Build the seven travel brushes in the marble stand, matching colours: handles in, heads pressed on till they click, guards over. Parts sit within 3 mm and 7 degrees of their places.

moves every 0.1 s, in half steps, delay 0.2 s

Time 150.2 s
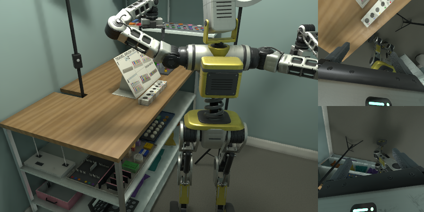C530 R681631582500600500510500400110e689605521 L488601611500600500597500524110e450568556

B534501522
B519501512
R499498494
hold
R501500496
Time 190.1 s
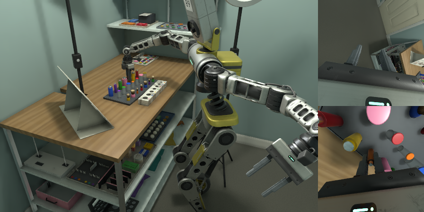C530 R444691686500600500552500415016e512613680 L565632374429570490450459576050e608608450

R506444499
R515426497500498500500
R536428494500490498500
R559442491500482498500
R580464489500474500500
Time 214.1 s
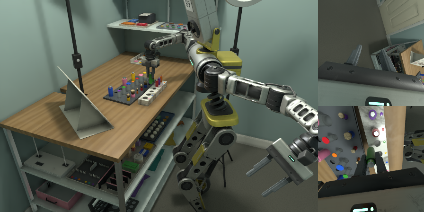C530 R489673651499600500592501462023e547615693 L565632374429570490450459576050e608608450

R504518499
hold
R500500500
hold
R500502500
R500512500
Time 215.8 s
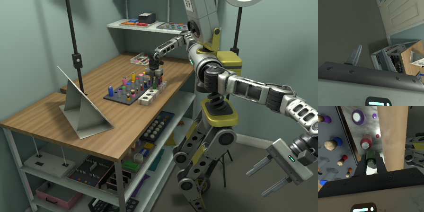C530 R491688650500600500592500462023e547616693 L565632374429570490450459576050e608608450

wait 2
R500498500
R500486500
R500470500
R497446503
R492430508
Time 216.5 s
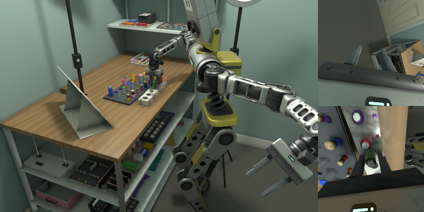C530 R491686650500600500592500462035e547616693 L565632374429570490450459576050e608608450

R480434524
R466450542500500500506
R450474559
R441498571
R438512574
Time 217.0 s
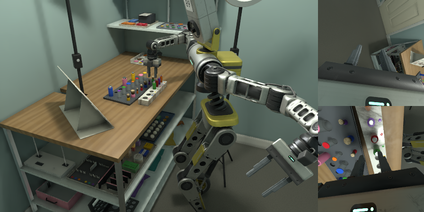C530 R485671657499600500592500462041e548615693 L565632374429570490450459576050e608608450

R436516574500500500500
R436516576
R438518576
R438518576e447482488 Le498500500
R438518574
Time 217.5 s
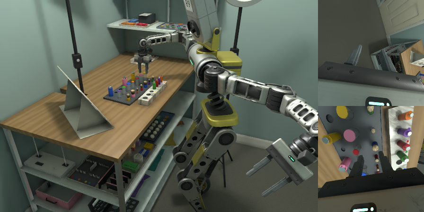C530 R468674677500600499592499461041e537613691 L565632374429570490450459576050e608608450

R439514570
R447516564
R460512549
R475508531
R486504515
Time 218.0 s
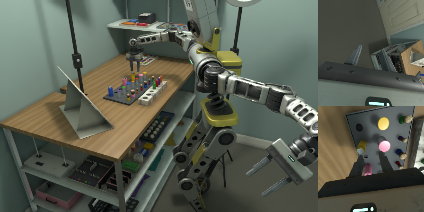C530 R453678696500600499592499461041e522610686 L565632374429570490450459576050e608608450

hold
hold
hold
R500512500
R500526502
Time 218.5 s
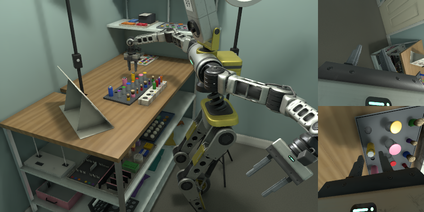C530 R450679699500600500592500462041e520610685 L565632374429570490450459576050e608608450

R500540502
R500548500
R500544500
R500530500
R500516500
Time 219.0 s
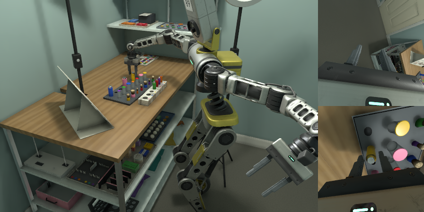C530 R450689699500600500592500462041e518613684 L565632374429570490450459576050e608608450

hold
hold
R500498500500500500460
hold
R500500500
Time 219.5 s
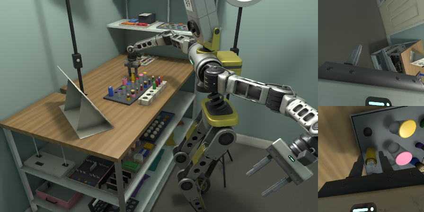C530 R450691699500600500592500462030e517614684 L565632374429570490450459576050e608608450

hold
R500498500
R500484500
R500464500
R503438497
R507420489e521470509
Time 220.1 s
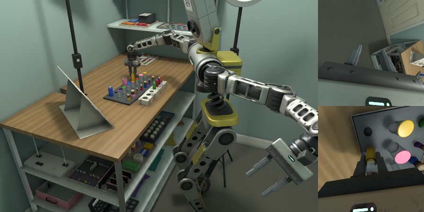C530 R450687699500600500592500462026e518613684 L565632374429570490450459576050e608608450

R517422471
R530438449
R544468430
R554496416
R555510410
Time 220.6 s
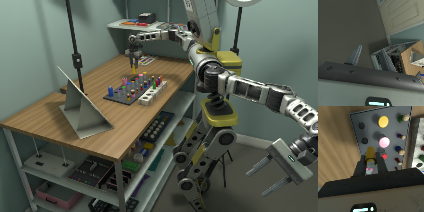C530 R457670688499600500592501462026e529609689 L565632374429570490450459576050e608608450

R555512408
R555514408
R555516408
R555516408
R555514410
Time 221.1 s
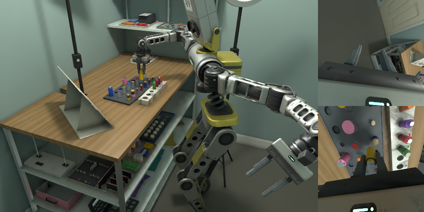C530 R472673663500600500592501462026e538612692 L565632374429570490450459576050e608608450

R554514414
R548514421
R536510438
R524506458
R513502480
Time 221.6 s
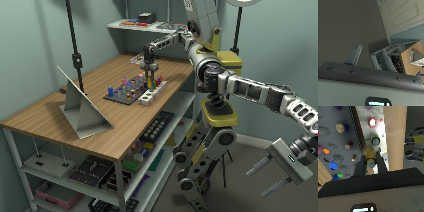C530 R485677642500600500592500462026e537612691 L565632374429570490450459576050e608608450

hold
hold
hold
R500514500
R500528500
R498536500
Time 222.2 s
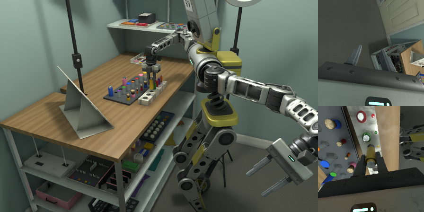C530 R487677639500600500592500462026e536612691 L565632374429570490450459576050e608608450

R498540500
R500538500e488496497 Le498500500
R500532500
R500516500
hold
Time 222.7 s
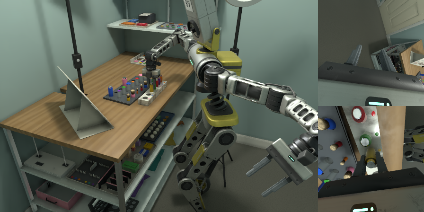C530 R487687639500600500592500461026e533612690 L565632374429570490450459576050e608608450

hold
R500502500500500500512
hold
hold
hold
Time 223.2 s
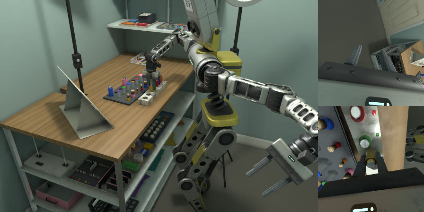C530 R487689639500600500592500462038e533612690 L565632374429570490450459576050e608608450

R500492500
R500478500
R498454502
R490430500
R474428498
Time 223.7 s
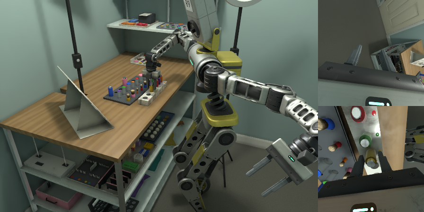C530 R487685639500600500592500461038e535612691 L565632374429570490450459576050e608608450

R449442499
R425466498500500498506
R407492496
R398508496e422476464
R398514498e423482458
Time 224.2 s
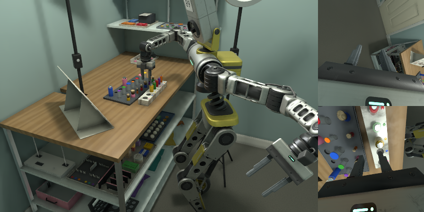C530 R473671639500600500592500462044e524607687 L565632374429570490450459576050e608608450

R398518498e428490455
R397518495e429494449
R396518497
R396518497
R400518498
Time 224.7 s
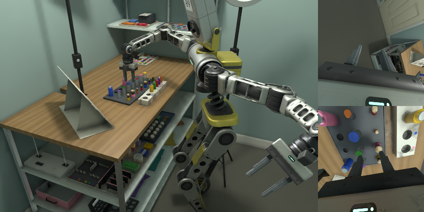C530 R445674637501600500592499462044e503604673 L565632374429570490450459576050e608608450

R406516498
R422514499
R445510500
R469506501
R487502501
